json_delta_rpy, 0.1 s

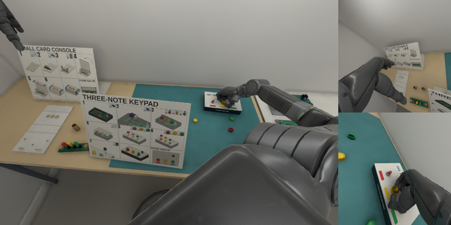R 311 -597 35, -1 0 -100, 100 0 -1, 12, tips 17 26 106, 18 63 108, 6 43 74, -10 40 66, -21 39 60. L 602 59 467, 0 0 -100, -100 0 0, 96, tips 15 12 123, 21 -106 124, 4 -106 125, -13 -107 122, -28 -104 102. Base. Head -35 52. Camera 55 -46 643, 50 -35 -80, -57 -82 0

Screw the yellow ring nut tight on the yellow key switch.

{"right": {"position": {"x": -0.8, "y": 0.1, "z": -0.1}, "rotation": {"roll": 0.1, "pitch": -0.2, "yaw": -7.3}, "grip": 0.00, "thumb": {"thumb_x": 0.0, "thumb_y": 1.7, "thumb_z": -0.5}, "index": {"index_x": 0.1, "index_y": -1.9, "index_z": -0.8}}}
